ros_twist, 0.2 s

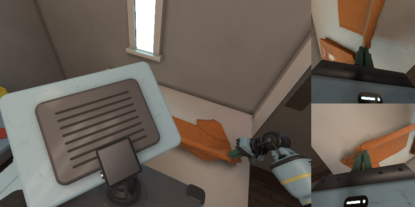R 521 -296 184, 1 46 -89, 0 89 46, 5. L 522 300 182, 41 -1 -91, -91 1 -41, 4. Base. Camera 4 -95 887, 67 25 -70, 41 -91 5

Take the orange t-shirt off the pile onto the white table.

right_twist: {linear: {x: -0.079, y: 0.000, z: -0.099}, angular: {x: -0.05, y: 0.00, z: -0.01}}
right_gripper: {position: 0.002}
left_twist: {linear: {x: -0.081, y: -0.002, z: -0.099}, angular: {x: 0.00, y: -0.06, z: 0.00}}
left_gripper: {position: 0.000}
cmd_vel: {linear: {x: 0.000, y: 0.000}, angular: {z: 0.00}}
